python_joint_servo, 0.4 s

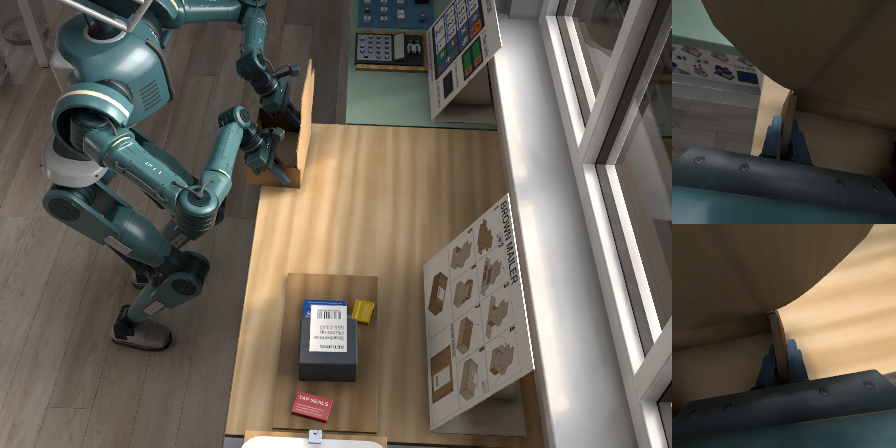R joints 75 33 -90 123 -139 92 -92, 452 -91 35, 57 -4 -82, 1 -100 5, 11. L joints 67 40 -79 125 39 -91 80, 455 119 42, 56 0 -83, -1 -100 0, 9. Torso joints 265. Base. Camera 697 -1431 1417, -5 65 -75, 99 10 2
right.servo_j([1.314, 0.582, -1.572, 2.139, -2.434, 1.597, -1.614])
right.gripper.move(0.011)
left.servo_j([1.168, 0.702, -1.382, 2.185, 0.689, -1.585, 1.392])
left.gripper.move(0.009)
torso.move(0.265)
base.move(0.000, 0.000, 0.000)

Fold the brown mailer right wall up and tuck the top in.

right.servo_j([1.300, 0.562, -1.600, 2.111, -2.456, 1.601, -1.612])
right.gripper.move(0.009)
left.servo_j([1.169, 0.703, -1.382, 2.182, 0.691, -1.583, 1.386])
left.gripper.move(0.006)
base.move(0.000, 0.000, 0.001)
